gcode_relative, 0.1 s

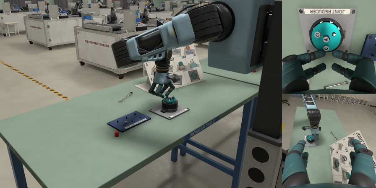R 418 -218 345, 30 76 -57, 95 -22 21, 112, tips 19 -66 131, 19 66 131, -19 66 131, -19 -66 131. L 397 32 55, 0 0 -100, 1 100 0, 12, tips 19 14 109, 19 -14 109, -19 -14 109, -19 14 109. Base. Camera -345 885 525, 67 -64 -37, -70 -72 -1

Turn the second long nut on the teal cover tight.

T1 G91 G1 X0.4 Y0.1 Z-0.1
T2 G91 G1 X-4.0 Y0.3 Z-0.1 A0.0 B0.0 C0.0 S12.2
